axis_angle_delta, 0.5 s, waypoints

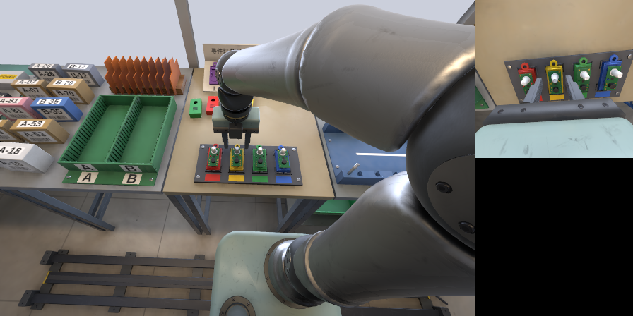R 339 172 65, 0 0 -100, 1 -100 0, 47. Camera 2 153 513, 54 3 -84, 5 -100 0

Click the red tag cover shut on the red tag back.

position: 13.0 5.9 2.0; rotation: -0.32 0.69 -0.65 0.1; gripper: 4.7
